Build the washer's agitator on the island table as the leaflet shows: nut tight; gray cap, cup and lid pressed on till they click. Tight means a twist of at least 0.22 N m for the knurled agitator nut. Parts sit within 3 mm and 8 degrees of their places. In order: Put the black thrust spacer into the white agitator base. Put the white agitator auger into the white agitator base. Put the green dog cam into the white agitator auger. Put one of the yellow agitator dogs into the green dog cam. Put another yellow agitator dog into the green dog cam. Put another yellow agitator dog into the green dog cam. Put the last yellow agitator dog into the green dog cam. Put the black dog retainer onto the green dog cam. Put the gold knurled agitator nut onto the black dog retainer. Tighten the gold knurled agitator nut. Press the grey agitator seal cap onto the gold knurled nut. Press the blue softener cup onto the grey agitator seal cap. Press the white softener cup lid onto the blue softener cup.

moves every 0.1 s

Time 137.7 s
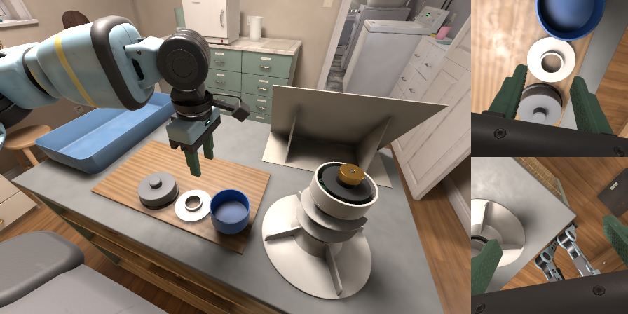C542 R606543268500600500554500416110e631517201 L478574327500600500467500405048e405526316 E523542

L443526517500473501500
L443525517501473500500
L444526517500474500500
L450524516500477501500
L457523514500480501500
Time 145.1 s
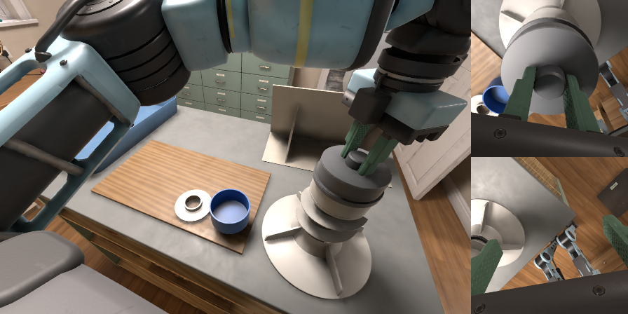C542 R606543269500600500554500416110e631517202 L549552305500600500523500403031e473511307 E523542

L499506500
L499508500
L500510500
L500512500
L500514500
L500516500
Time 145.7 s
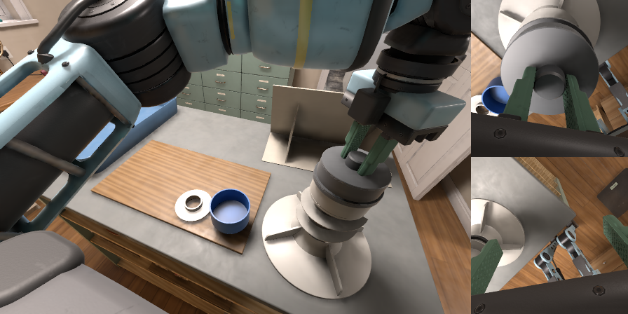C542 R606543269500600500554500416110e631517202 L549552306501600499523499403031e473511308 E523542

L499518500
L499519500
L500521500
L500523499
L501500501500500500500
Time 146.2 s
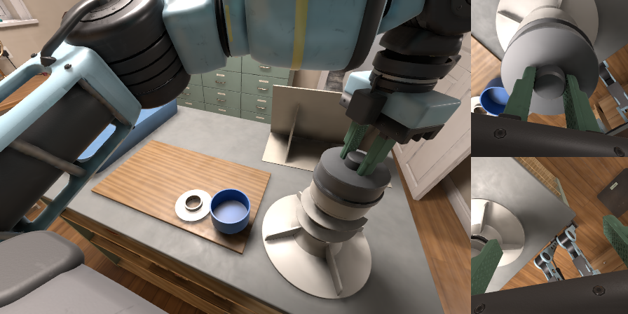C542 R606543269500600500554500416110e631517202 L549552306502600497523497403031e473512308 E523542

hold
hold
hold
hold
hold
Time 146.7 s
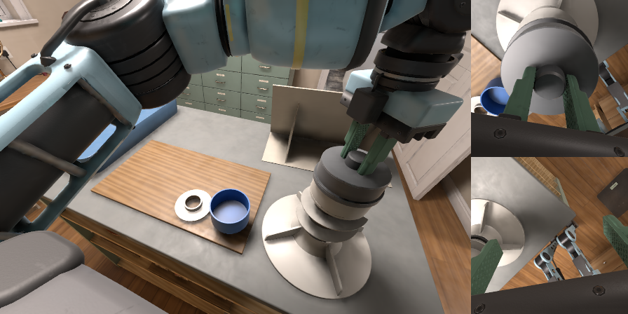C542 R606542269500600500554500416110e631517202 L549552306501600497523497403031e473512308 E523542

hold
L500502500
L500503500
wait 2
L500502501
L500502502
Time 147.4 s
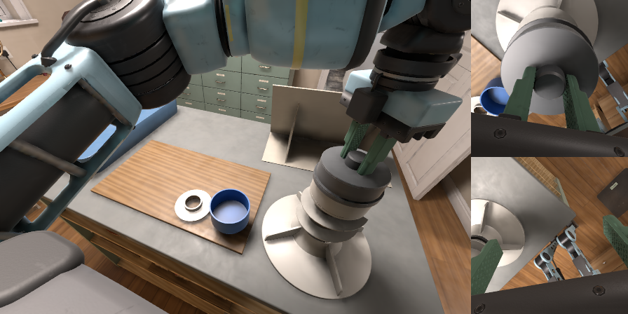C542 R606543269500600500554500416110e631517202 L549552306501600497523497403031e473512308 E523542

hold
L501503501
hold
L502502500
L501502499
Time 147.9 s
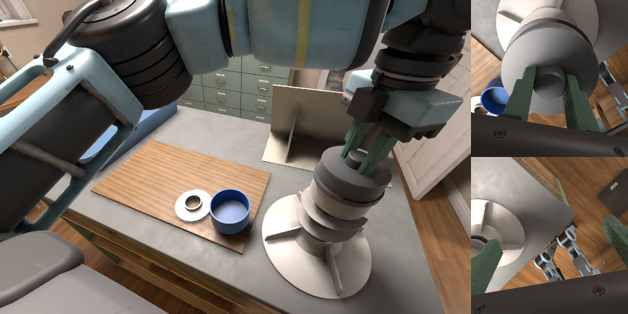C542 R606543269500600500554500416110e631517201 L549552306501600497523497403031e473512308 E523542

L500502498
hold
L500503500
L499503501
L499502501
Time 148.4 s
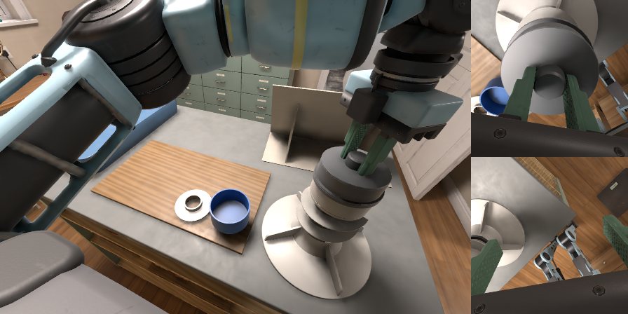C542 R606543269500600500554500416110e631517202 L549552306502600497523497403031e472512308 E523542

L499502501
L499502501
L499503502
L499503503
hold
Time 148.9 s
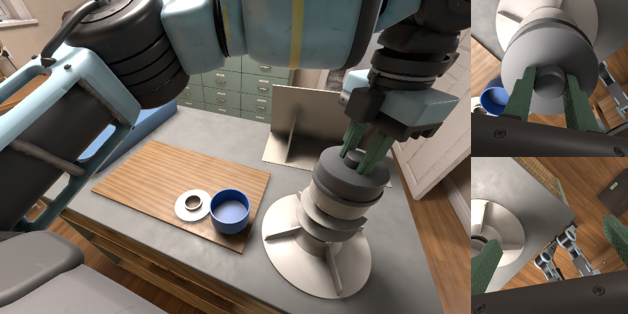C542 R606543269500600500554500416110e631517202 L549552306502600496523496403031e472512309 E523542

L500502502
L501502502
L501502503
L501503502
L502502501
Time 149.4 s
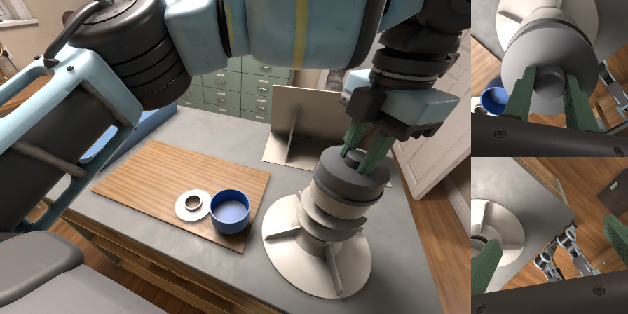C542 R606543269500600500554500416110e631517202 L549552306501600496523496403031e473513308 E523542

hold
hold
L502503500
L503503499
L503502499
L502502499
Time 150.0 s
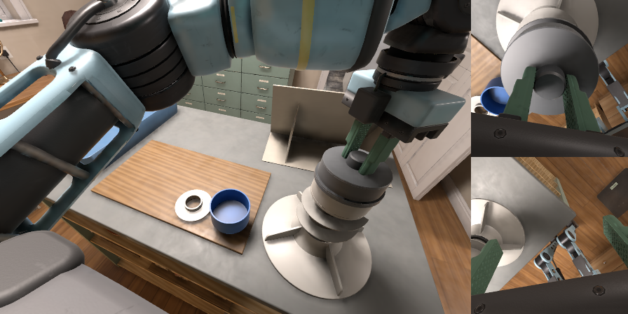C542 R606543269500600500554500416110e631517202 L550552306500600497523497403031e474512308 E523542

L501502499
L501502498
L501502498
L501502498
L500502499
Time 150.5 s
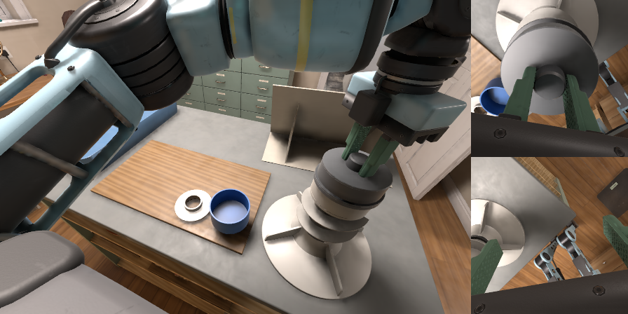C542 R606543269500600500554500416110e631517201 L549553305501600498523498403031e473512308 E523542

hold
L500501500500500500500
L500502500
L500504500501500500500
L500505501501500500500
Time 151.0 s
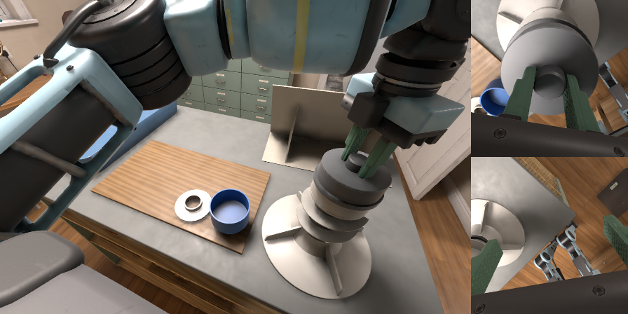C542 R606543269500600500554500416110e631517202 L549553305501600499523499403031e473512308 E523542

L500505501501500501500
L500507501501500501500
L500508502
L500508502501500500500
L501510502
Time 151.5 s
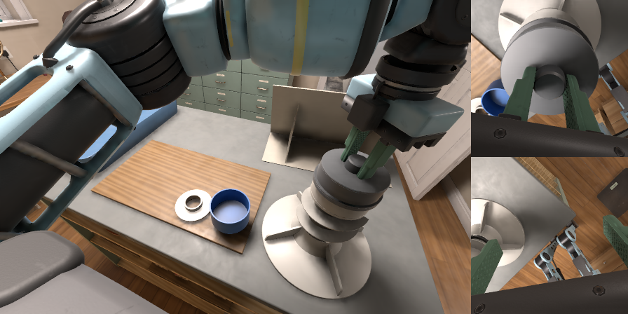C542 R606543269500600500554500416110e631517202 L549553305502600501523501403031e473512309 E523542

L501511502
L501512502
L501513502500500500500
L500514501499500501500
L501501501500500500500
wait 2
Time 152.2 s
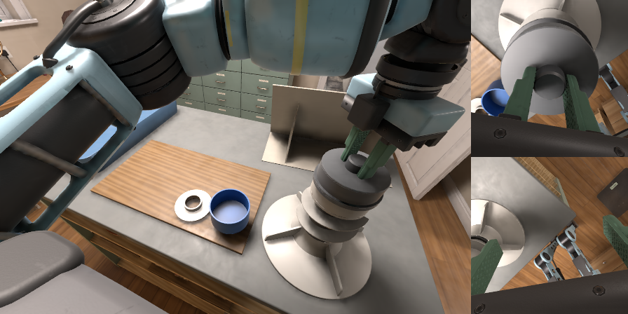C542 R606543268500600500554500416110e631517201 L549553305502600501523500403030e473512308 E523542

hold
hold
L501501501500500500516
hold
hold
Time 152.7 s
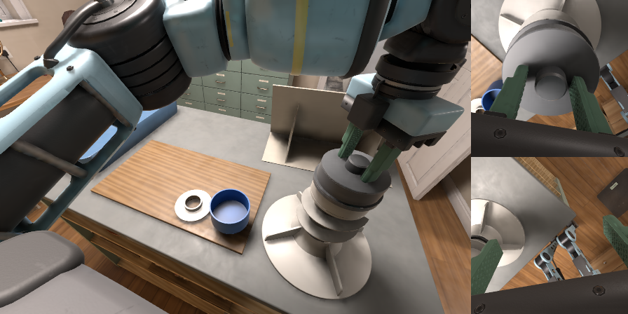C542 R606543269500600500554500416110e631517201 L549553305502600501523500403046e473513308 E523542

hold
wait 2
L500488500
L498476500500500500540
L489473502500500500540
L479480504500500500540
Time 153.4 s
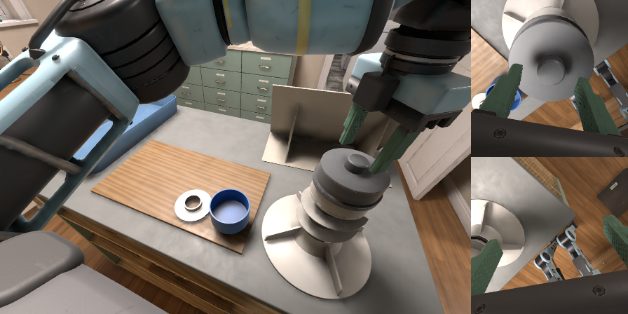C542 R606543269500600500554500416110e631517202 L547546305502600501523500403065e471509307 E523542

L467492508500500500540e469493511
L459507509499500501531
L458523508
L462534507
L465539507
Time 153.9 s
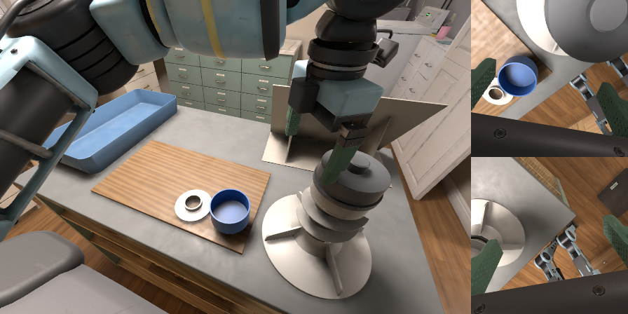C542 R606543268500600500554500416110e631517201 L528552310501600500523500403110e452513316 E523542

L466539507e464519512
L465539507e464518509
L465539507499500501500e465519507
L466539506
L466539506
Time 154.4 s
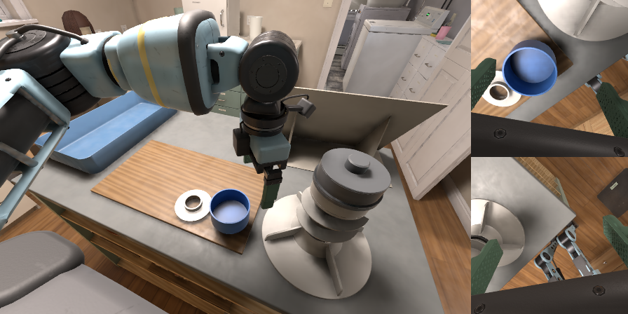C542 R606542268500600500554500416110e631517201 L509573314501600500523500403110e432524321 E523542

L469538506
L473535505
L482529503
L492522501
L498512500
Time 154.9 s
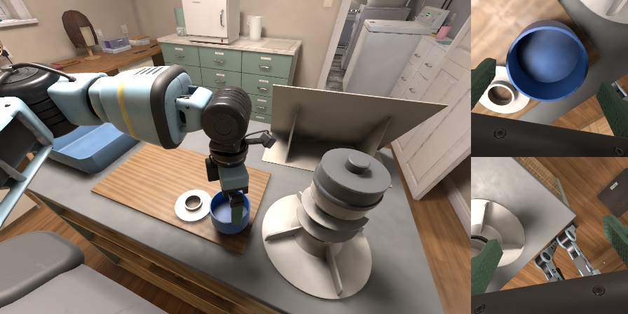C542 R606543268500600500554500416110e631517201 L497591316501600500523500403110e420534321 E523542

L500504501500500501500
hold
hold
L499507501
L498514501
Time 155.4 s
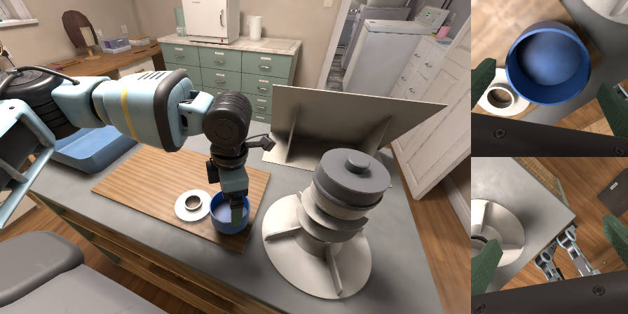C542 R606543269500600500554500416110e631517201 L497593316500600500523500403110e420535321 E523542

L499517501e500504500
L500515501e500503500
L500514500
L500514499
L500508500
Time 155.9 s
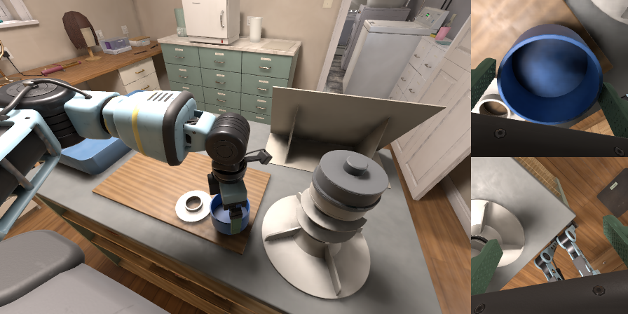C542 R606544269500600500554500416110e631517201 L497603317500600500523500403110e420539322 E523542

hold
hold
L500499500500500500480
hold
hold
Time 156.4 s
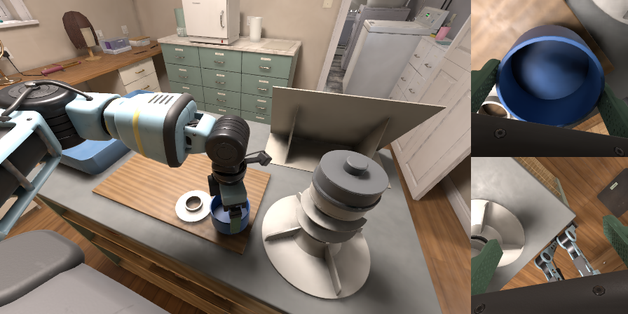C542 R606544269500600500554500416110e631517201 L497603317500600500523500403099e420540322 E523542

hold
hold
hold
L502487500
L504472499
L511459498
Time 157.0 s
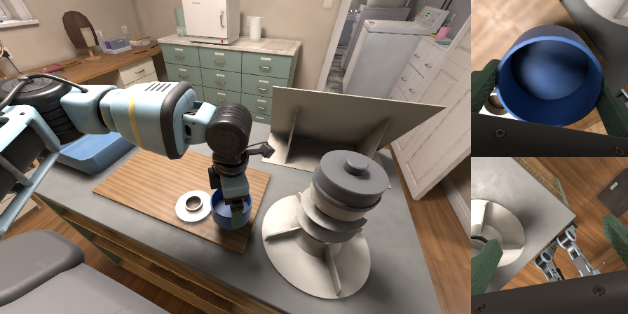C542 R606544269500600500554500416110e631517201 L498595317500600500523500403099e421537322 E523542

L517453497
Re500500500 L521450496e521472499
L522450495e523470497
L522450496
L522450496
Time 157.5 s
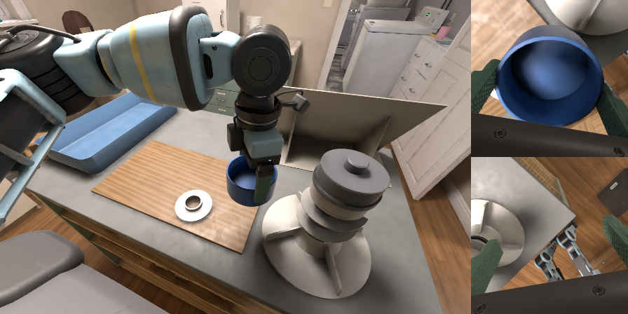C542 R606543269500600500554500416110e631517202 L509567314500600500523500403099e432522321 E523542

L522449496
L523450496e525473491
L523450496e526473489
L523451495501500500500e527474487
L526457494e531477485
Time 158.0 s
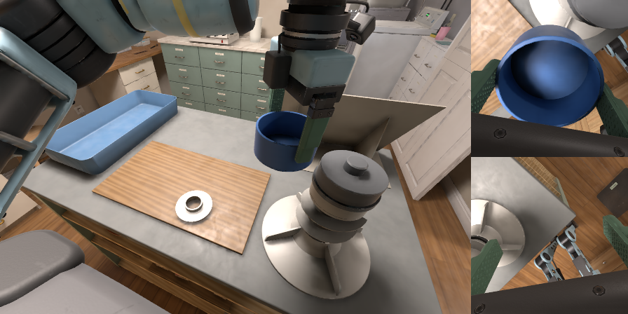C542 R606544269500600500554500416110e631517202 L521541311500600500523500403099e446509315 E523542

L531465494e535480483
L539476492e541487482
L545486490e545492480
L546496490e545497479
L543502491e541501479
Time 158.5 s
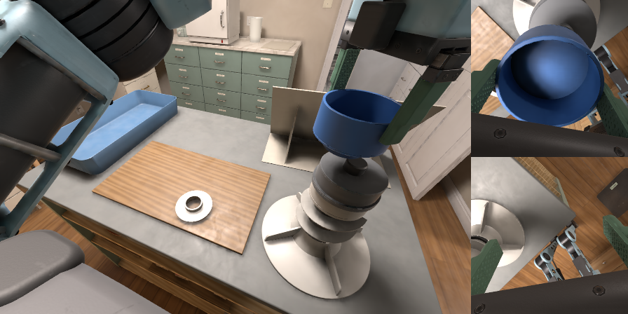C542 R606544269500600500554500416110e631517202 L544532306499600499523499403099e469503305 E523542

L529510494e526503487
L513514498e509506498
L503510501
L500504501
hold
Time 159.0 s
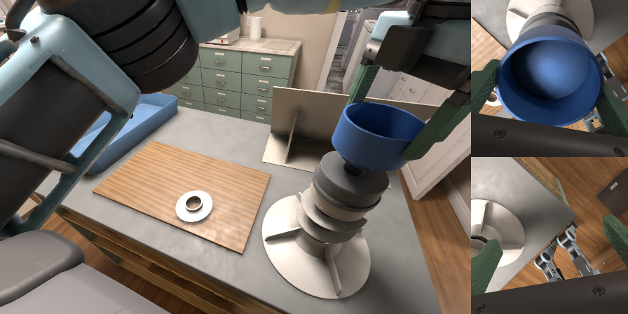C542 R606544269500600500554500416110e631517201 L549536305500600500523500403099e476505302 E523542

hold
hold
L500500500
L500501499
L500503499
L500504500
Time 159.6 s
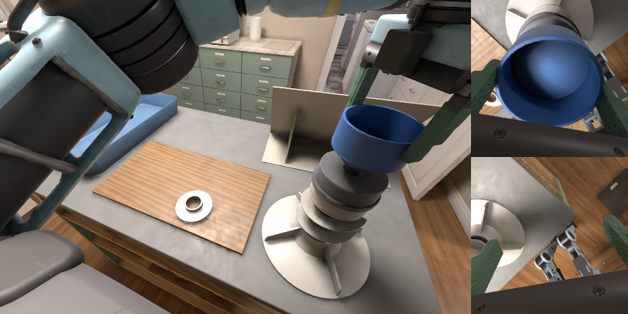C542 R606544269500600500554500416110e631517202 L549537305500600500523500403099e476505303 E523542

L500505500
L500505500
L500505500
L500506500
L500506500
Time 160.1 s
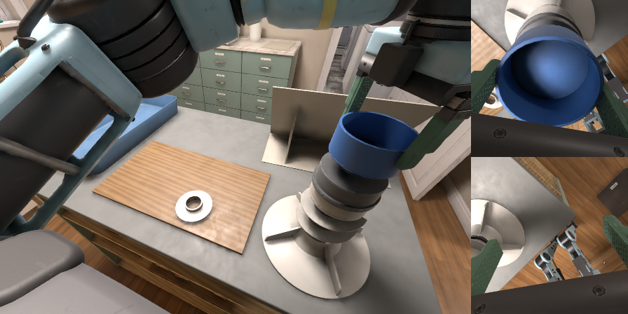C542 R606544269500600500554500416110e631517201 L549540305499600500523500403099e476507304 E523542

L500505500
L500505500
L500505500
L500505500
L500505500
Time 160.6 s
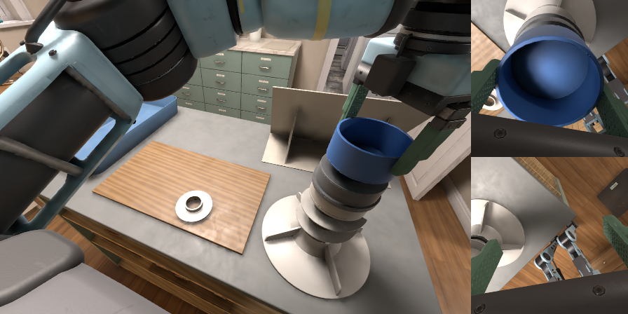C542 R606544269500600500554500416110e631517202 L549543305500600500523500403099e475508305 E523542

L500506500
L500509500
L500511500
L501513500500500500500
L501515500
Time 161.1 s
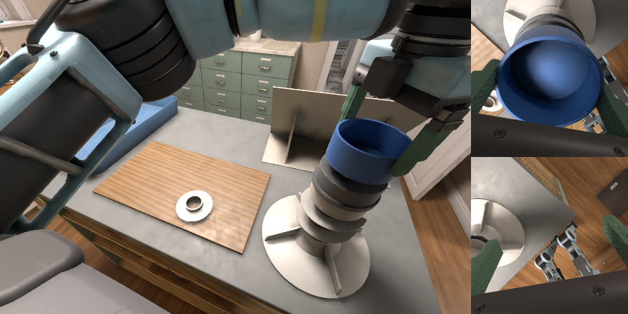C542 R606544269500600500554500416110e632517202 L549543305501600500523500403099e475508306 E523542

L501517500
L501519500
L501500501500500500500
L501500500500500501500
L500500500
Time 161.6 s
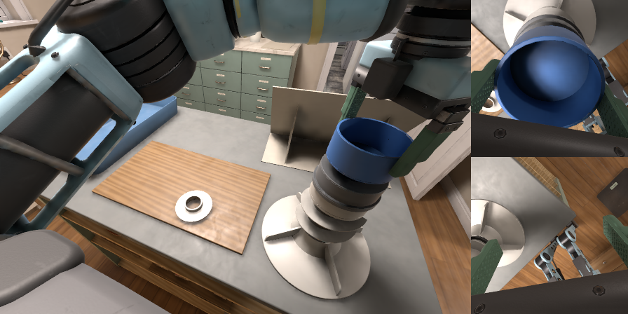C542 R606544269500600500554500416110e631517201 L549543305501600500524500403099e474509305 E523542

hold
L500500500
hold
L500500500500501501511
L500500499
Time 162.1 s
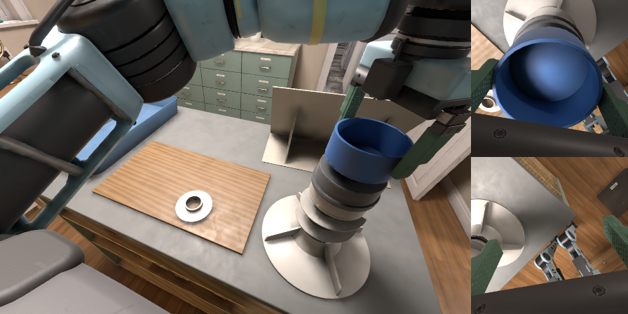C542 R606544269500600500554500416110e631517201 L549544305500600500523500403110e475509305 E523542

hold
hold
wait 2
L498488501
L495476502500500500460
L487474503500500500460
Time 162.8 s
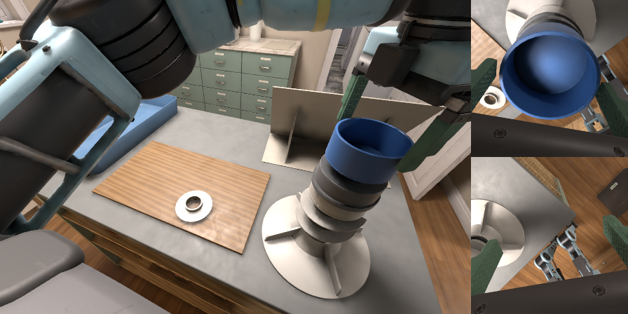C542 R606544269500600500554500416110e631517201 L548538305500600500523500403102e475507304 E523542

L477479506500500500463
L464486511e467491512
L454487513e456495516
L451498512e453501517
L455514511e452502514
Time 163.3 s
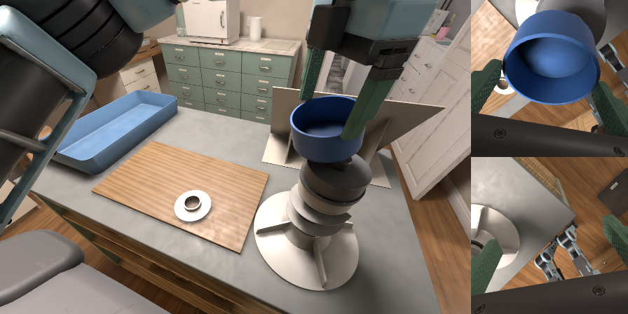C542 R606544269500600500554500416110e632517202 L529533311501600501523501403099e456504311 E523542

L460533511499500501500e454508513
L463540511e458515513
L465543509499500501500e462521512
L466541509
L466542508
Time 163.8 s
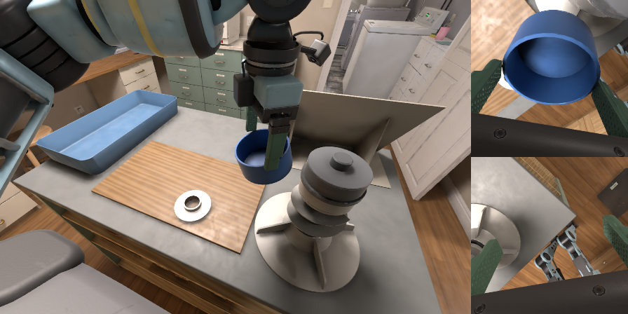C542 R606544269500600500554500416110e631517201 L509553317500600501523500403099e433513318 E523542

L466542509
L466541509499500500500
L466541509e465522499
L467541509e465519496
L467541509e467527496
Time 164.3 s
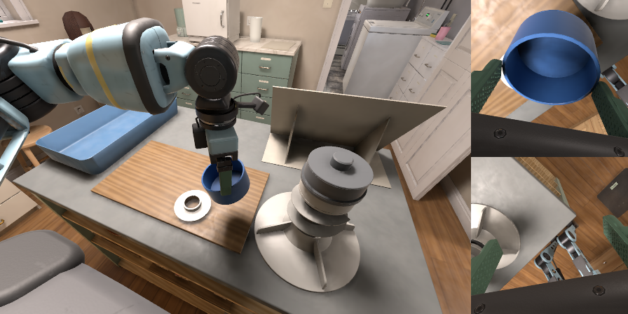C542 R606544269500600500554500416110e631517201 L490576322500600500523500403099e413526318 E523542

R500500500 L467541509e468528495
L467541509
L469540508
L473536507
L482531504
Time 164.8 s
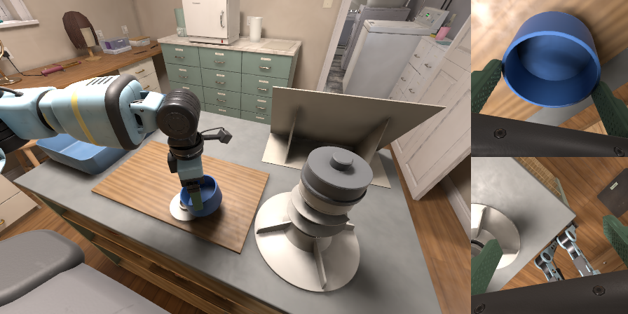C542 R606544269500600500554500416110e631517202 L474596327501600500523500403099e397538314 E523542

L490533501
L496524500
hold
L499515500
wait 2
L499512500
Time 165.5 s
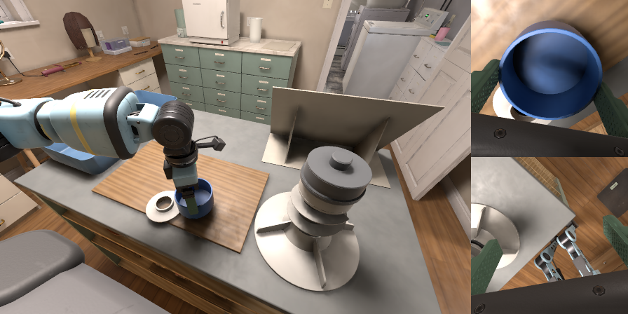C542 R606544269500600500554500416110e631517202 L471601328501600501523501403099e395541313 E523542

L499508500
L499505500
L499502500499500501511
hold
L500501500
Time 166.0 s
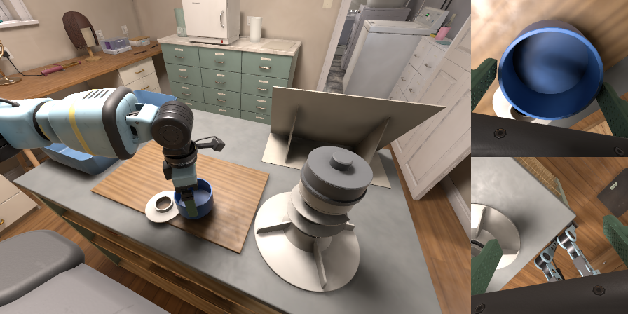C542 R606544269500600500554500416110e631517201 L471601327500600500523500403110e395541312 E523542

hold
hold
hold
hold
L502503501
L503506501500500500480
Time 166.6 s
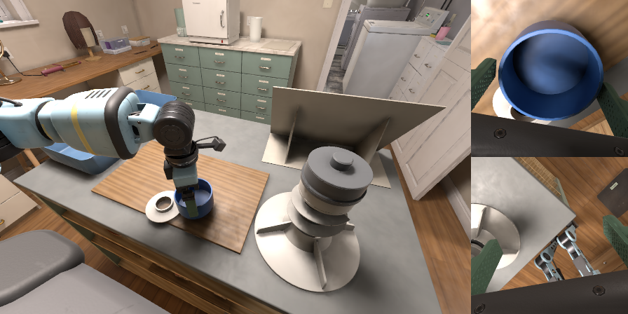C542 R606544269500600500554500416110e631517202 L471602327500600500523500403110e396541313 E523542

L503505500
L501502500
hold
hold
hold
L502489500e503492501
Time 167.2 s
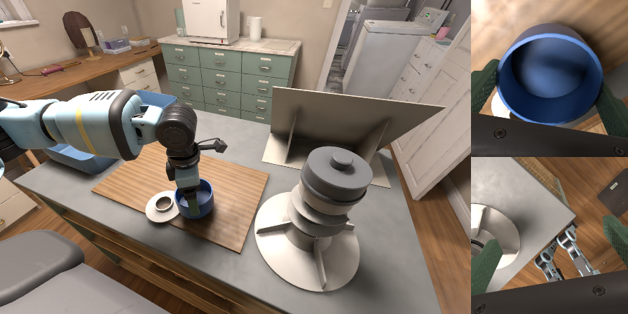C542 R606544269500600500554500416110e631517202 L472602327500600500523500403099e396541313 E523542

L506475499e506485502
L516463496
L525458494
L530457493
L532456493
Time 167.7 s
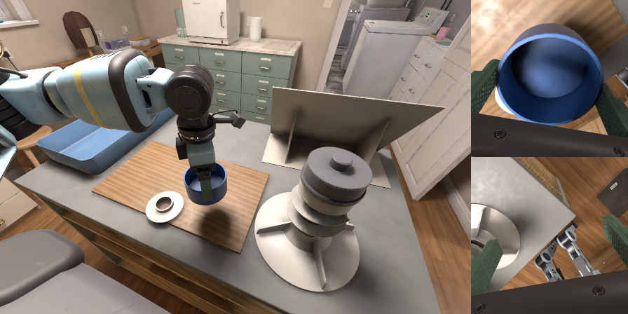C542 R606545269500600500554500416110e631517202 L484582325500600500523500403099e405533317 E523542

L531457492e532474506
L531457492
L532457492
L533456493
L532457493
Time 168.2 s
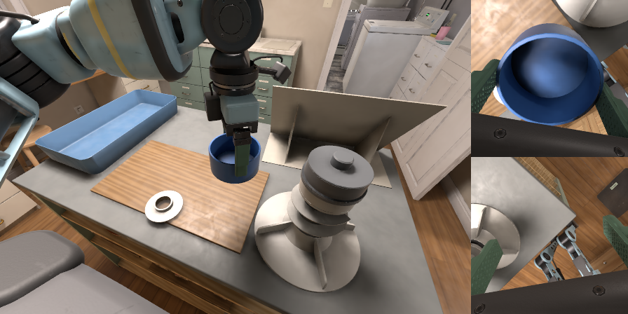C542 R606543269500600500554500416110e631517201 L501557320500600499523499403099e423519319 E523542

L532457492501500500500
L532457492e536473492
L533458492e537472489
L536463492
L538471491
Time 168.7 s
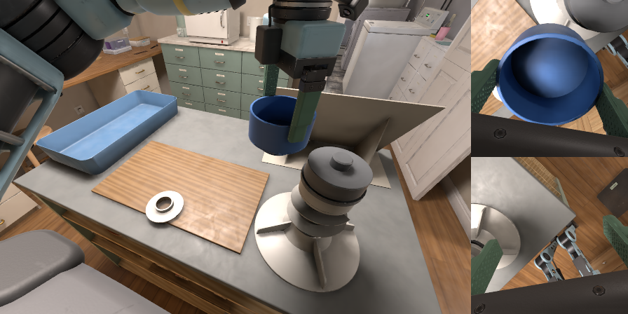C542 R606544269500600500554500416110e631517202 L520536315500600500523500403099e444506314 E523542

L543481489
L547489488
L546496488e546494481
L542502489501499500500e540497481
L528509493e525502489
